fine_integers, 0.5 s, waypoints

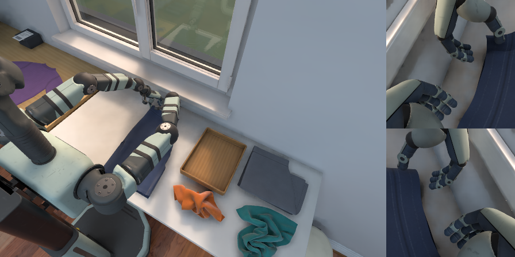R 664 -59 44, -10 -2 -99, 89 45 -10, 42, tips 13 12 104, 18 67 105, 3 67 105, -11 67 102. L 665 55 46, -9 2 -100, -88 47 9, 42, tips 12 -12 104, 18 -66 105, 3 -66 105, -11 -67 102. Base. Camera -33 -523 1028, 55 25 -80, 49 -87 7
66371,-5921,4372,-15993,-26138,1018,4208,1282,1210,10448,1772,6653,10538,313,6703,10526,-1055,6714,10205,66522,5523,4597,15773,-26383,-942,4193,1204,-1166,10436,1797,-6609,10524,285,-6630,10524,-1082,-6677,10205,0,0,0

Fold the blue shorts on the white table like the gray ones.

66448,-6378,1954,-15810,-26272,953,4199,1295,1186,10449,1775,6667,10555,311,6716,10522,-1061,6827,10201,66488,5572,2141,15816,-26399,-899,4205,1222,-1209,10436,1792,-6568,10525,290,-6575,10519,-1079,-6696,10208,-2,0,0
